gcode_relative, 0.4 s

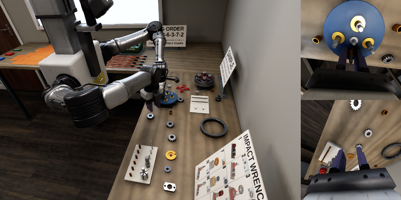R 447 -129 179, 1 0 -100, 68 73 1, 32. L 432 131 63, 1 0 -100, 1 -100 0, 22. Base. Camera 623 -770 727, -22 76 -61, 97 22 -8

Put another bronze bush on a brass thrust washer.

T2 G91 G1 X0.2 Y2.6 Z22.0
